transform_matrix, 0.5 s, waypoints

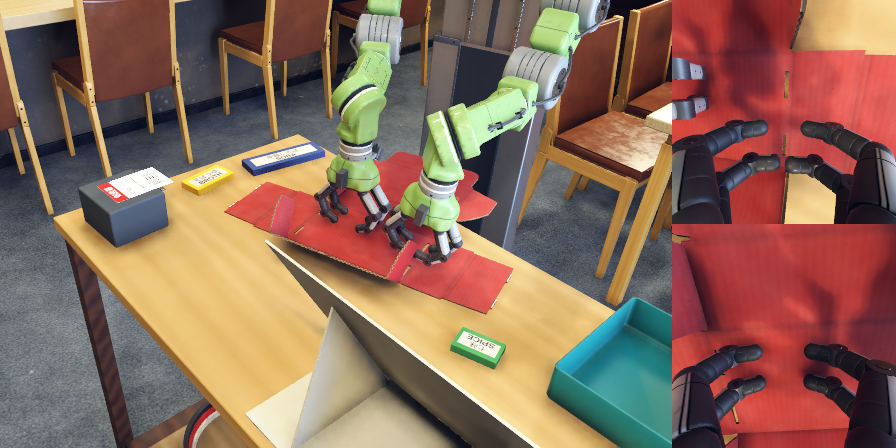R 456 -44 1, 1 1 -100, 2 100 1, 40, tips 19 -28 131, 18 28 131, -18 28 131, -18 -28 131. L 506 114 28, -8 -17 -98, -2 98 -17, 31, tips 18 24 131, 18 -23 130, -18 -11 125, -18 9 122. Base. Camera 1335 441 672, -72 -42 -56, -53 85 4
right matrix: -1.000 0.019 0.008 0.456 0.019 1.000 0.007 -0.044 -0.008 0.007 -1.000 0.001; gripper: 0.040; thumb: 0.019 -0.028 0.131; index: 0.018 0.028 0.131; middle: -0.018 0.028 0.131; ring: -0.018 -0.028 0.131
left matrix: -0.997 -0.024 -0.080 0.506 -0.009 0.985 -0.172 0.114 0.083 -0.171 -0.982 0.028; gripper: 0.031; thumb: 0.018 0.024 0.131; index: 0.018 -0.023 0.130; middle: -0.018 -0.011 0.125; ring: -0.018 0.009 0.122
base: 0.000 0.000 0.000

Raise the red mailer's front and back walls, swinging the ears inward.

right matrix: -1.000 0.014 -0.016 0.454 0.013 0.999 0.038 -0.050 0.016 0.037 -0.999 0.046; gripper: 0.045; thumb: 0.018 -0.029 0.131; index: 0.018 0.030 0.132; ring: -0.018 -0.029 0.130
left matrix: -0.996 -0.023 -0.083 0.523 -0.009 0.985 -0.172 0.111 0.086 -0.170 -0.982 0.072; gripper: 0.037; thumb: 0.018 0.026 0.131; index: 0.018 -0.026 0.130; middle: -0.018 -0.026 0.130; ring: -0.018 0.026 0.130
